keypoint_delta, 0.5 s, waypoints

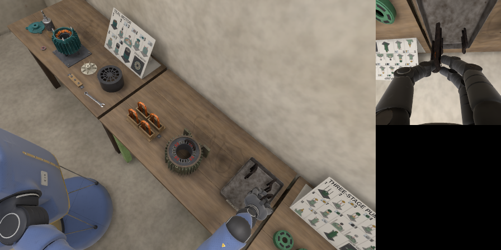R 446 1113 218, 58 69 43, -59 0 80, 5, tips 0 -14 176, 15 13 178, -15 13 178. Base. Camera 1360, 7 88 47, 100 -8 0

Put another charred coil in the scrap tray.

R499567500498499504504499497t500519491i500486494m500486494 B500500500
